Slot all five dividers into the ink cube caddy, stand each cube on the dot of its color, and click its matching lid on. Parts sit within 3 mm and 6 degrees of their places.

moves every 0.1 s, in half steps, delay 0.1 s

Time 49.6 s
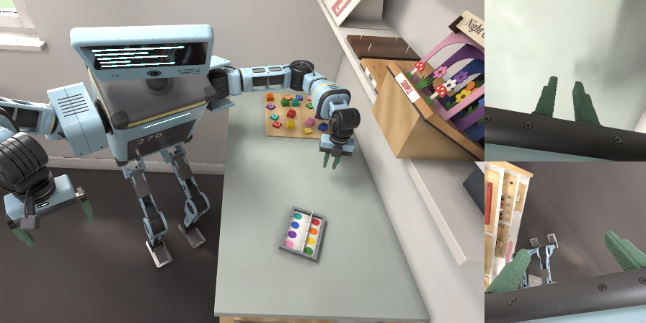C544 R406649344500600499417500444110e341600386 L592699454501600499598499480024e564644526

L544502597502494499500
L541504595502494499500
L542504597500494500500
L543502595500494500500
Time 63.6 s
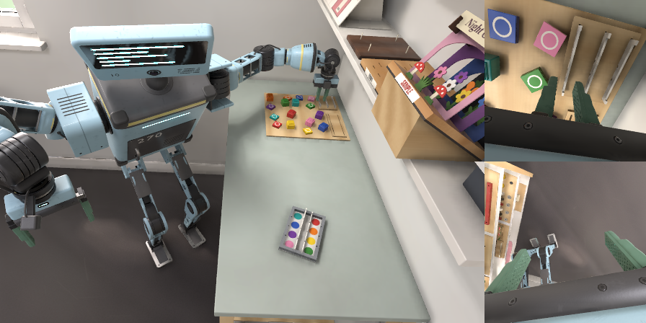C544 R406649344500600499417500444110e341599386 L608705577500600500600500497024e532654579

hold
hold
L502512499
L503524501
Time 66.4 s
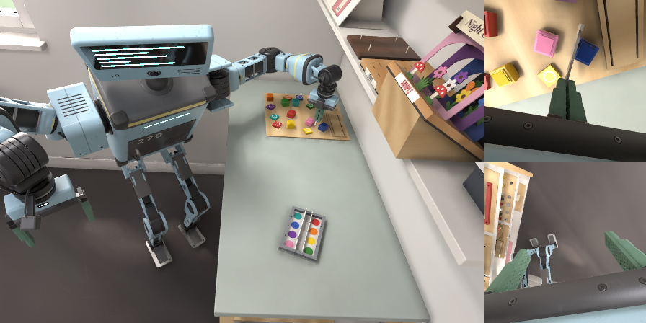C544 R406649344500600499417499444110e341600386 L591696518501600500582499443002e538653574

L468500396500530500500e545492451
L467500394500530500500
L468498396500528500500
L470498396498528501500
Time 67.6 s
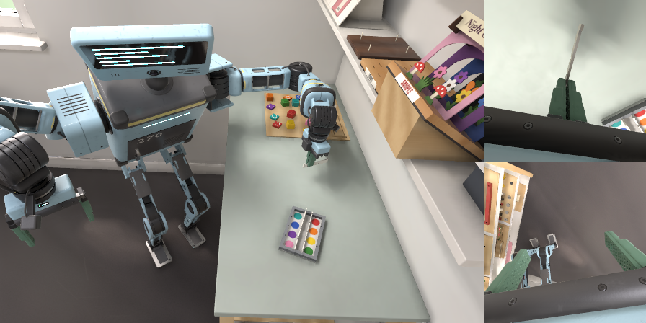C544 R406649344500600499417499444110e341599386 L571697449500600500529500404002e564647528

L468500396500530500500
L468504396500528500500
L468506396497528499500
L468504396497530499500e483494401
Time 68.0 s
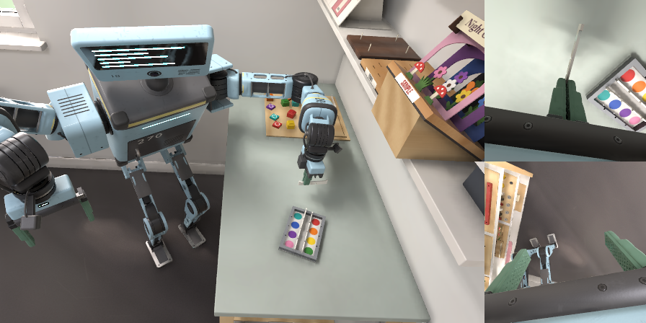C544 R406649344500600499417499444110e341600386 L564697426500600501507501400002e565647505

L466504397500530500500e475492402
L466504397500528500500
L467508394499528498500
L469510398497530499500
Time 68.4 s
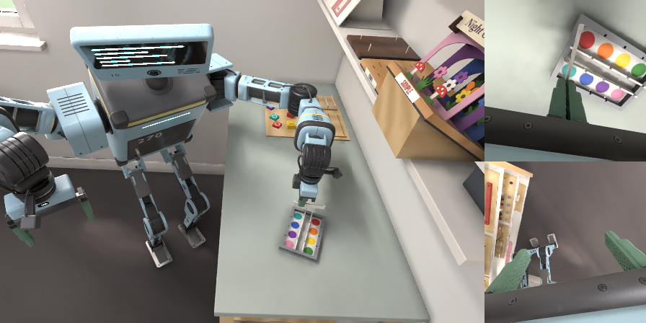C544 R406649344500600499417499444110e341599386 L557698403500600501485501401002e560646482

L469512404498528501500
L474514416498524501500
L483520442499516498500
L493524473499508498500
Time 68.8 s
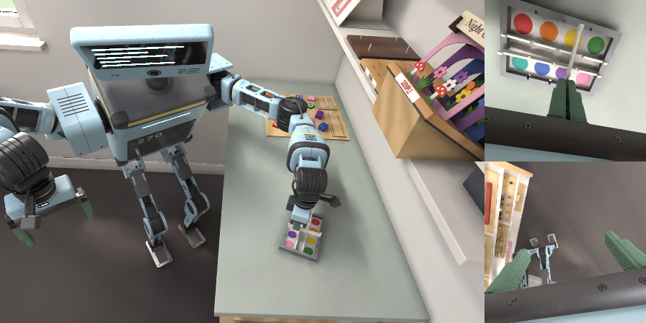C544 R406649344500600499417499444110e341599386 L551701383500600500466500406002e548647461

L499518492
L501506497
hold
hold
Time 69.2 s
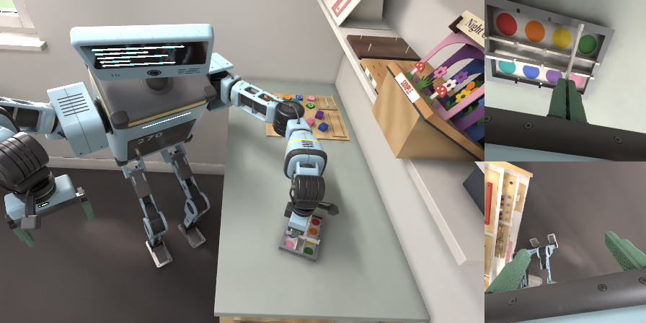C544 R406649344500600499417499444110e341599386 L551704381501600500464500407002e545649457

hold
hold
L501500502
L499500503
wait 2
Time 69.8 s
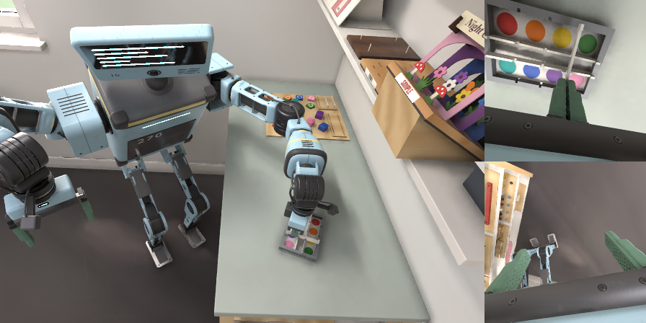C544 R406649344500600499417500444110e341599386 L551704381501600500464500407002e546649458

hold
L502506499
L502510499
L499514498
L499516498
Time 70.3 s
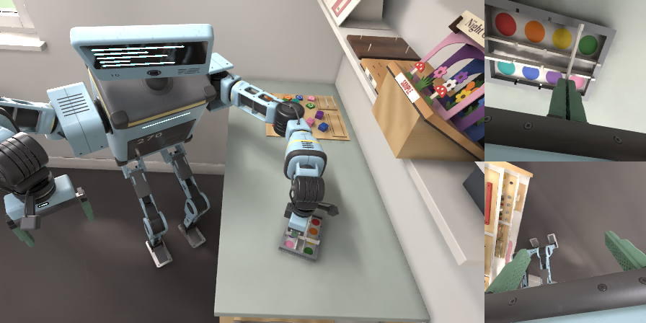C544 R406649344500600499417500444110e341599386 L551706381501600500464500407002e546650458

L500516500
L500512500
L501508502
hold
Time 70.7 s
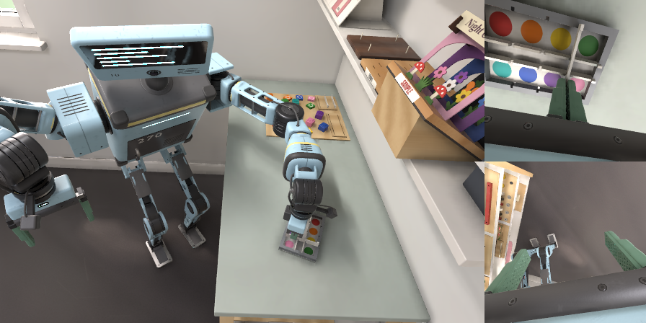C544 R406649344500600499417500444110e341599386 L551708381502600499464500407002e546651457

hold
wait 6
L501504502501502502500
L501504502501504502500
L501504502501498502500
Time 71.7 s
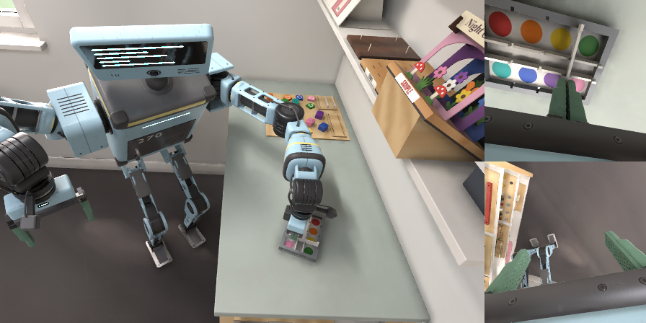C544 R406649344500600499417500444110e341599386 L551708381501600499463500407002e546651458

L503504501503492501500
L503504501503496501500
L503506501500502500500
hold
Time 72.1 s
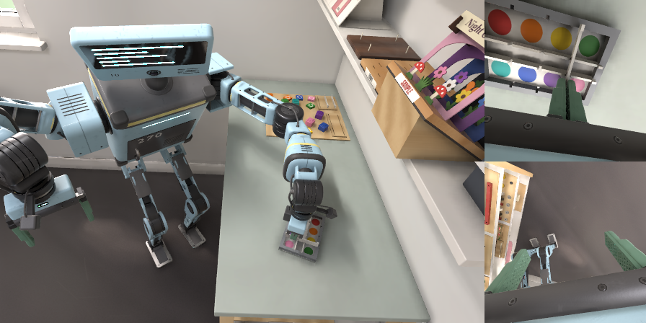C544 R406649344500600499417500444110e341599386 L551708381501600500465500406002e545651457

hold
hold
L503512501
L503518501501500502512
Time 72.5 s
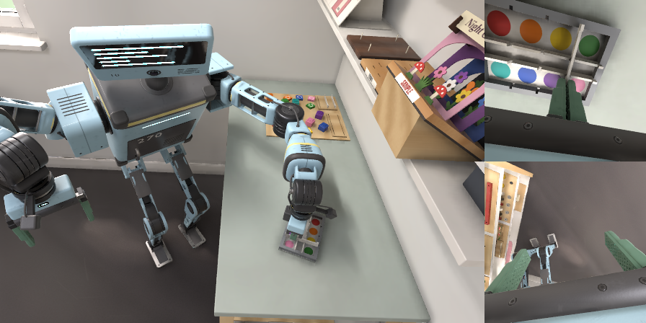C544 R406649344500600499417500444110e341599386 L551709381501600499464500407002e546651458

L504516500
hold
hold
L498494501
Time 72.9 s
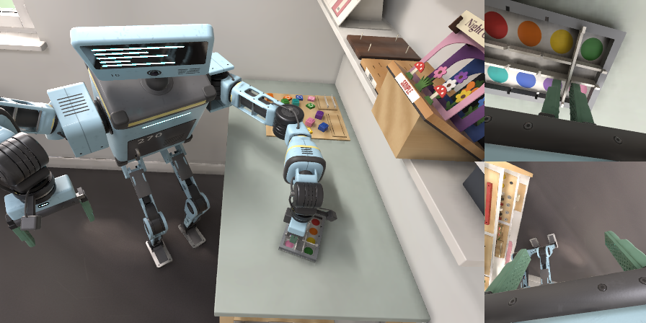C544 R406649344500600499417499444110e341599386 L551711381500600500464500407014e546653458

L498470501
L503448507500498500510
L515450541500488500500
L529468581502478499500
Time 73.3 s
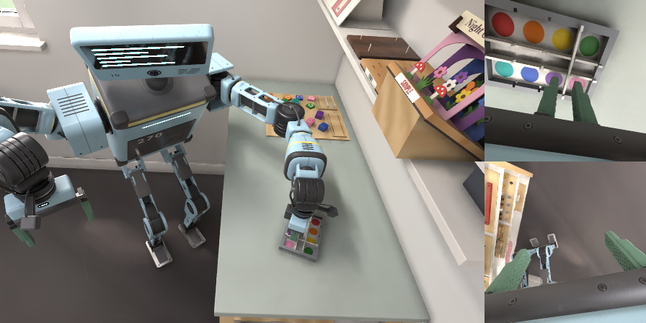C544 R406649344500600499417500444110e341599386 L551705381500600499464499407024e546650458

L538480599500472500500
L538488603500470500500
L536492604501470502500e545490605
L536494604501470502500
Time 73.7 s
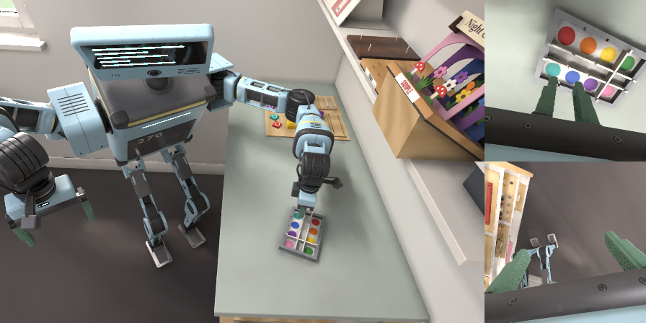C544 R406649344500600499417500444110e341599386 L558700401501600499483499401024e559647478

L540496607502470499500
L539496605502472499500
L538496603501472502500
L535498602501470502500
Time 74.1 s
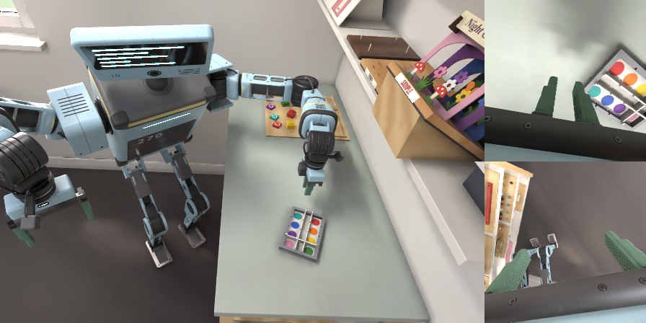C544 R406649344500600499417500444110e341600386 L566699425501600500505500400024e565647501

L535500602502470499500
L538498603502472499500
L538498603501472502500
L536500604501470502500
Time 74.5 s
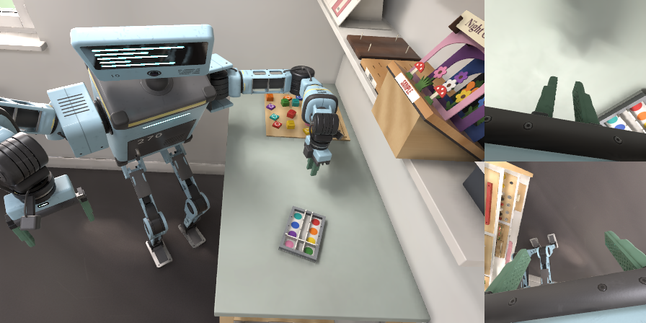C544 R406649344500600499417500444110e341600386 L574698447501600500527500404024e565648523

L536500604500470500500
L536500604500472500500
L535500602502472499500
L536500604502470499500
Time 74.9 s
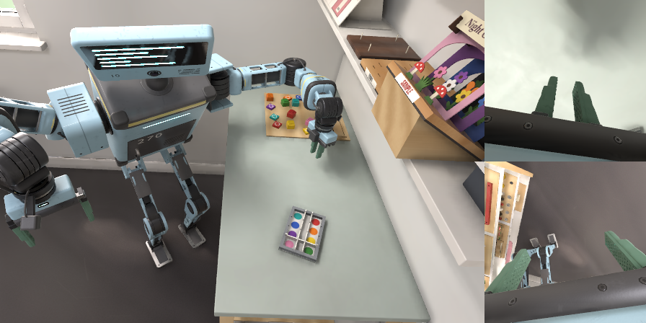C544 R406649344500600499417500444110e341600386 L581698470500600499548499412024e559649543

L536500604500470500500
L536500604500472500500
Re500500500 L538502603501472502500e463510556
L537502601501470502500e463512547
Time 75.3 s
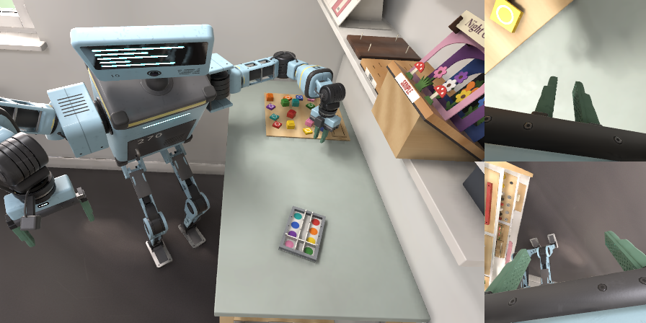C544 R406649344500600499417500444110e341600386 L589698493501600500566499425024e551650559

L535502602500470500500e464510545
L536502604502472499500e465506540
L535502602502472499500e468504533
L536504604500470500500e473504528
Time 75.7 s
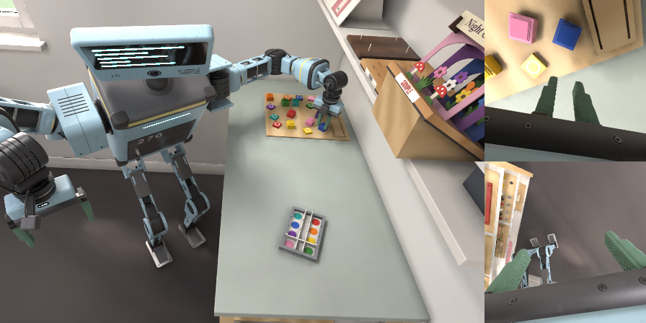C544 R406649344500600499417500444110e341600386 L597699516500600500581500442024e543652569

L535504602500470500500e477504522
L535504602500472500500e483502516
L535504602502472499500e486502512
L536504604502470499500e492502507
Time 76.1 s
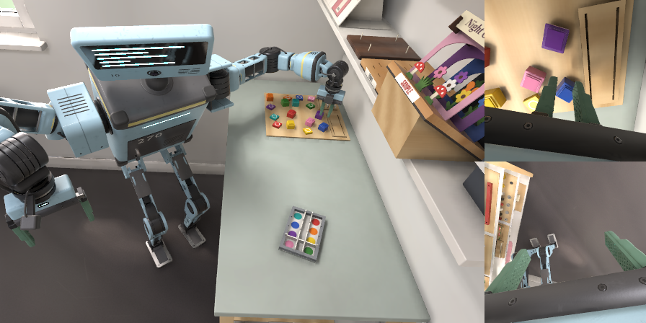C544 R406649344500600499417500444110e341600386 L605699539500600500592500461024e538653574

L537506601500470500500
L537510600500472500500
L534510594501474497500
L530510585501476497500
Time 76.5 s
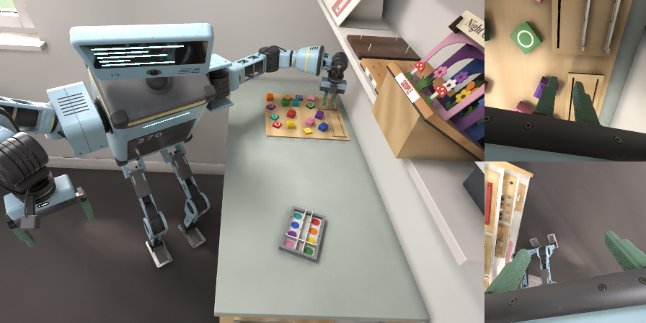C544 R406649344500600499417500444110e341599386 L613701562499600500598501483024e538653574

L522514560502482499500
L514518535502490499500
L508512514
hold
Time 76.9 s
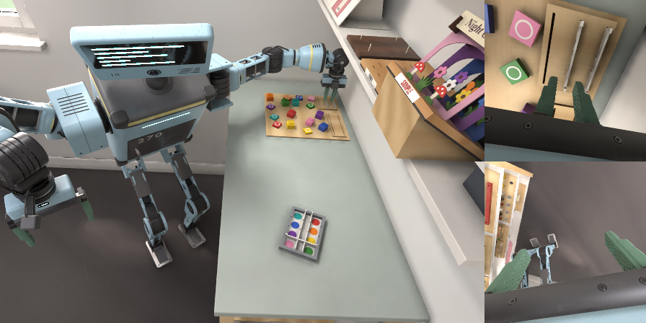C544 R406649344500600499417500444110e341599386 L617704576500600500600500497024e541652571

L502500499
hold
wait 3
L501500497
hold
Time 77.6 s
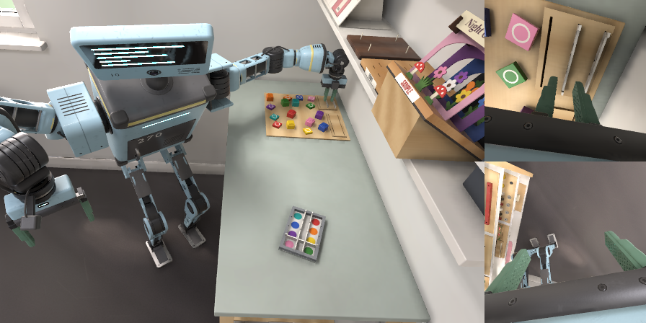C544 R406649344500600499417500444110e341599386 L618704577500600501600500497024e541652571

hold
hold
L502512499e502510499
L502524499
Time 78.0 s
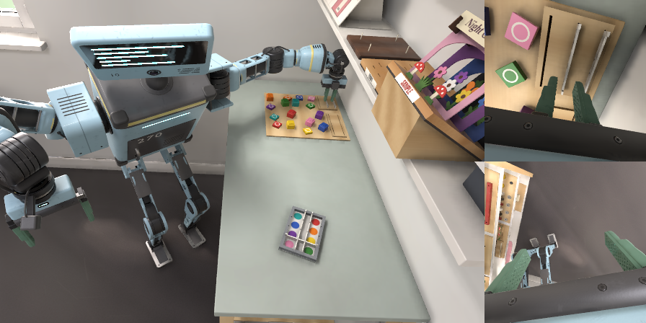C544 R406649344500600499417500444110e341599386 L618705576501600501600500497024e541652571

L501526502
L501520502500498500500
L500512500
hold
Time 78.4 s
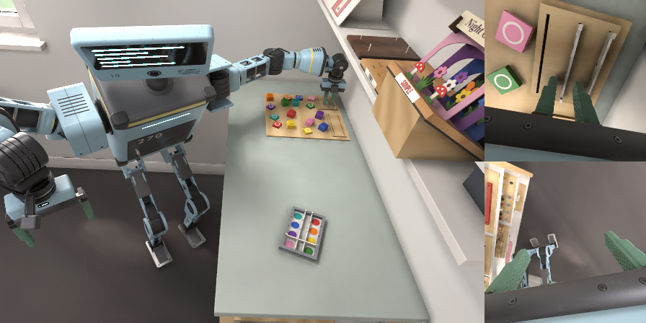C544 R406649344500600499417500444110e341600386 L618710576500600501600500497024e541653571

hold
L501500502500500500476
hold
L500500500
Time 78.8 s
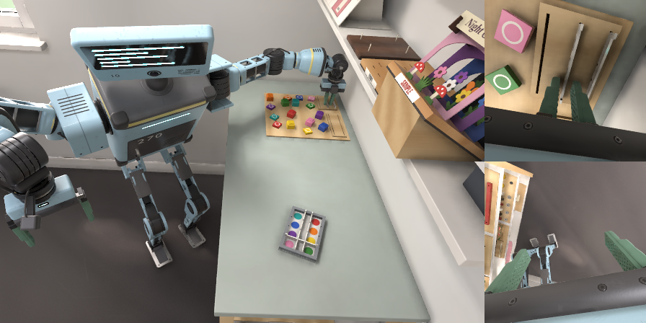C544 R406649344500600499417500444110e341600386 L618710576500600501600500497010e541653571

hold
L500494500
L500468500
L497442493500502500500
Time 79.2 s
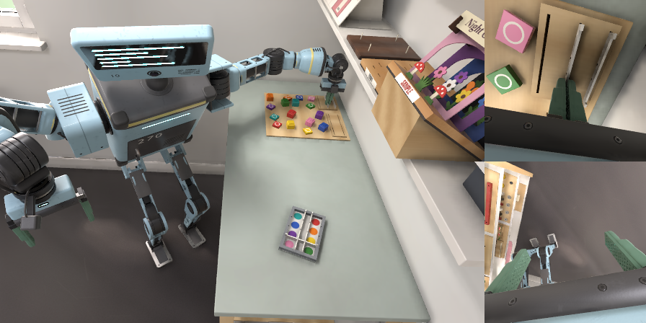C544 R406649344500600499417499444110e341600386 L618709576500600501600500497002e541653571

L484446457500514500500
L471464419500526500500e481504521
L463480400500530500500e483508518
L463488394500530500500e489506511
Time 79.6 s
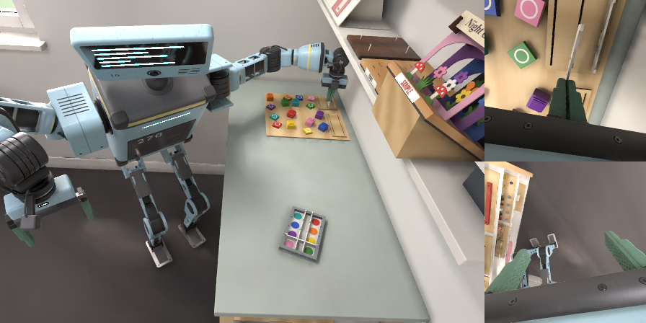C544 R406649344500600499417499444110e341600386 L614698564501600501599499484002e539652573

L463494394501530502500
L462496392499532503500
L462496392499532503500
L462496392498532501500e517500484
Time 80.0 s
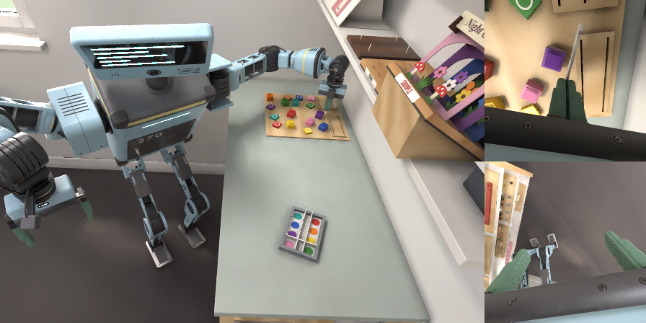C544 R406649344500600499417499444110e341599386 L606697541501600501592500462002e538652574

L463498394498532501500e520504481
L463498394500530500500e526500474
L463498394500530500500e530496468
L463500394498532501500
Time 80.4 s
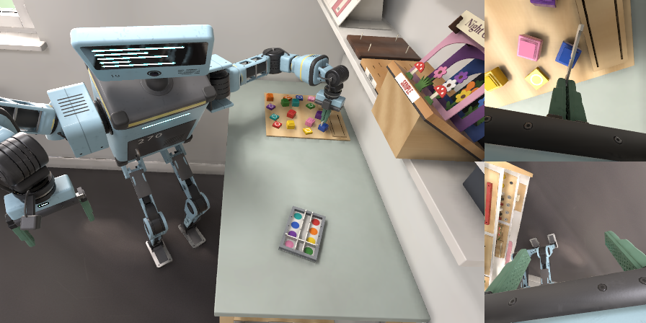C544 R406649344500600499417499444110e341600386 L598696517501600501581499441002e542652570

L464500396499532503500
L463498394500530500500
L463500394500530500500
L463500394500532500500
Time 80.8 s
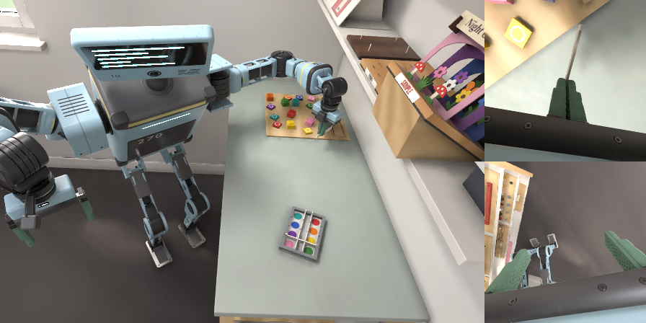C544 R406649344500600499417499444110e341600386 L590696494501600500564500424002e550651561

L464502396500532500500
L463502394498530501500
L462500392498530501500e535490421
L463500394500532500500e532490414
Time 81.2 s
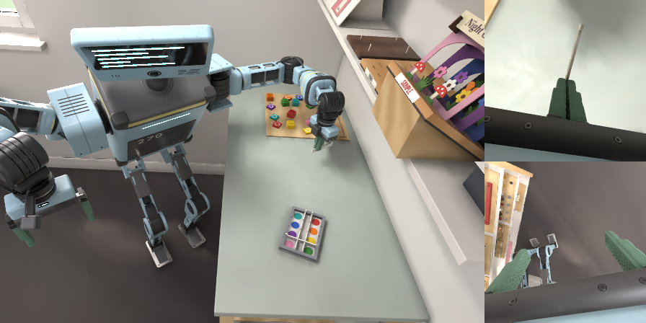C544 R406649344500600499417499444110e341600386 L582696471501600500545500411002e559650546

L463502394500532500500e526488411
L463504394500530500500
L462500392498530501500
L461504395500532500500
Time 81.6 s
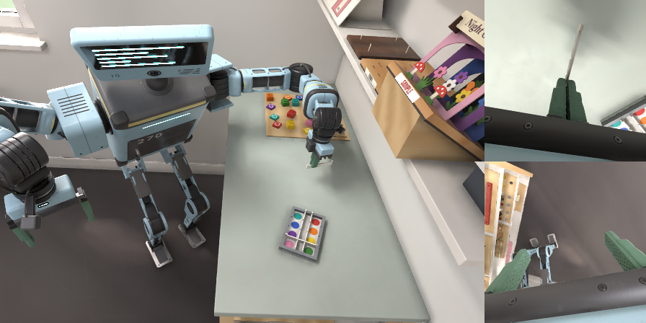C544 R406649344500600499417499444110e341600386 L574697447500600500522500402002e564647526

L464504396500532500500
L463504394497532499500
L461504395497530499500
L461506395500530500500e480494398
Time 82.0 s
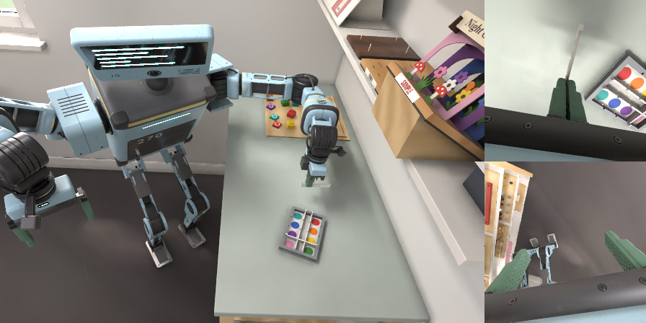C544 R406649344500600499417499444110e341600386 L566698424501600500498500400002e565647503

L463508394500530500500
L464508396498530501500
L465512404498530501500
L469514413499526498500
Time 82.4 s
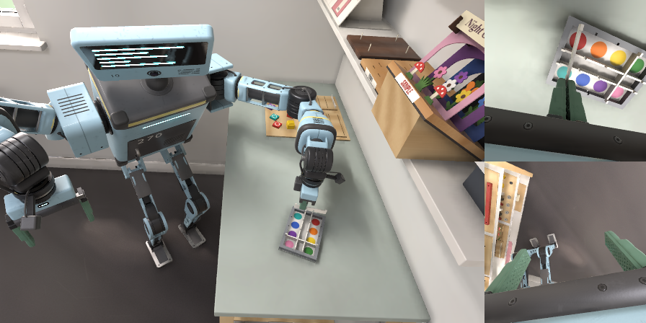C544 R406649344500600499417499444110e341600386 L558700401500600500475500403002e559647480

L478520442499518498500
L490526470
L498518490498502501500
hold
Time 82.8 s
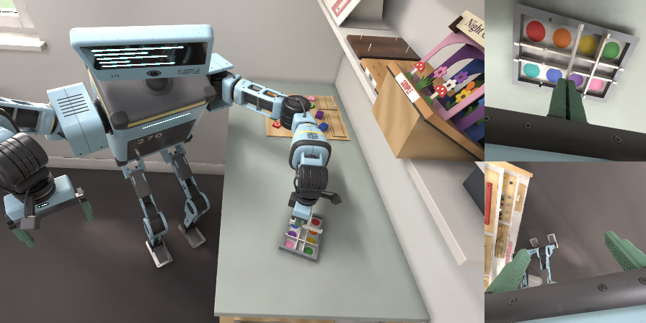C544 R406649344500600499417499444110e341600386 L554704390500600500464500407002e552649466

hold
hold
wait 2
L501500502
hold
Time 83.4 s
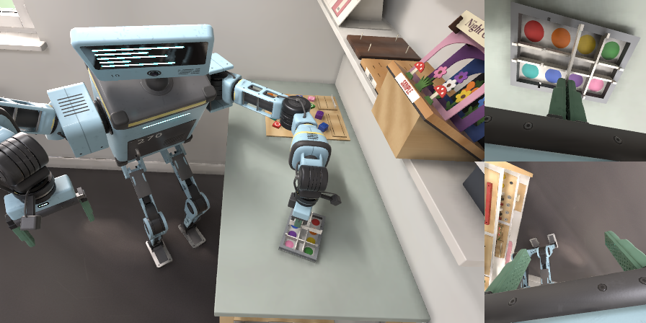C544 R406649344500600499417500444110e341600386 L554704390500600500464500407002e552649466

hold
hold
L500506500
L500512500
L500516500
